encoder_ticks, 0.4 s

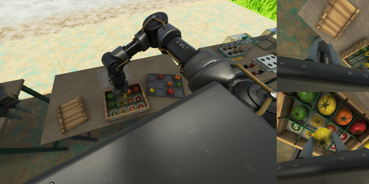R joints 90 10 -112 106 -69 -6 -28, 440 -78 138, 0 0 -100, 55 -83 0, 49. L joints 123 51 -124 117 -74 14 -4, 460 370 307, 0 0 -100, 40 -92 0, 26. Torso joints 856. Base. Head -28 59. Camera 110 -31 715, 45 -24 -86, -46 -89 0
3071,2156,776,3258,1261,1981,1731,49,3443,2623,632,3377,1209,2209,1997,26,856,0,0,2048,1735,2725

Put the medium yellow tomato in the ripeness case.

3060,2111,781,3209,1260,1986,1729,46,3443,2623,632,3378,1209,2210,1998,26,856,0,0,2048,1735,2725
